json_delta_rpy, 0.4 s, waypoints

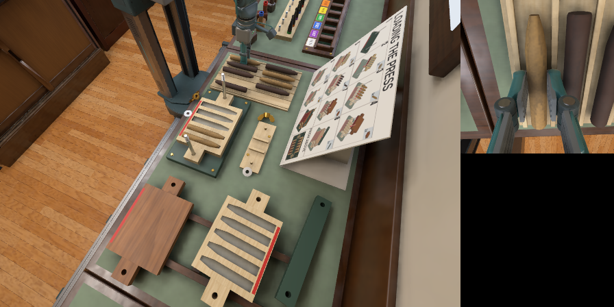R 536 -115 30, 0 0 -100, 22 -98 0, 18. Base. Camera 918 -696 580, -30 34 -89, 81 59 -4

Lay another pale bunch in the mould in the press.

{"arm": {"position": {"x": 4.3, "y": -14.3, "z": 74.7}, "grip": 0.17}, "base": {"forward": 0.1, "left": -0.2, "turn_left": 0.0}}
